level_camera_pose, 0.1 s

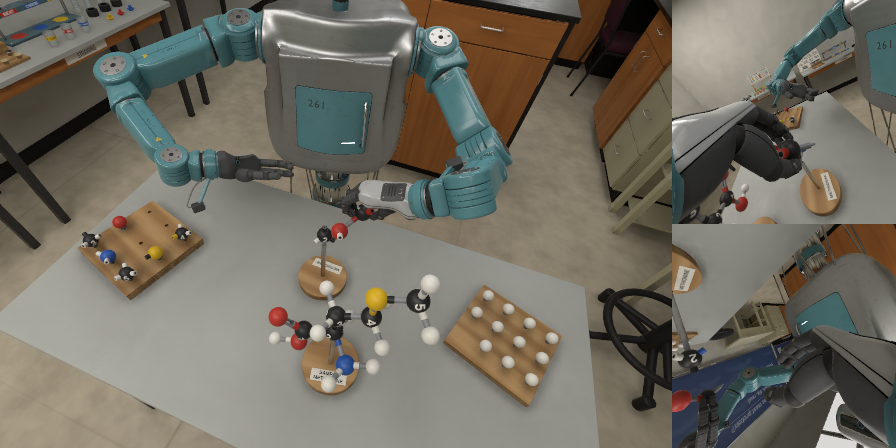R -94 519 575, 93 -19 -32, 37 45 82, 43, tips 15 18 125, 23 75 126, 7 76 126. L 80 507 457, -21 93 31, 96 26 -13, 28, tips 15 -25 124, 24 -68 126, 7 -68 125. Base. Camera 779, 4 77 64, 100 -5 0
R476630394593481468537545582043t500500500i500500500m500500500 L520627364479593531596526487028t500500500i500500500m500500500 B500500500

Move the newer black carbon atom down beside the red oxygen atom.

R476630394593482468537545582043m500499500 L522630364482588543598517507013t501492498i499505499m500503499
